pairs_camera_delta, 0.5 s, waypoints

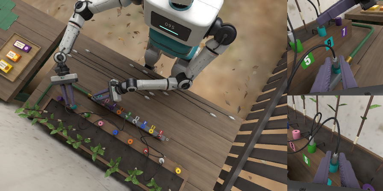R -422 47 921, 13 97 18, -99 14 -2, 20. L -297 13 997, -89 28 37, -20 -95 24, 20. Base. Camera 1040, -2 -24 -97

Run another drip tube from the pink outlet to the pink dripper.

R: position x=-43 y=-160 z=+24 rotation rx=+24.5 ry=-19.6 rz=-9.1 grip=+4 | L: position x=+139 y=-22 z=-45 rotation rx=-4.2 ry=+31.1 rz=+3.0 grip=+4 | base forward=+0 left=+0 turn_left=+0.0
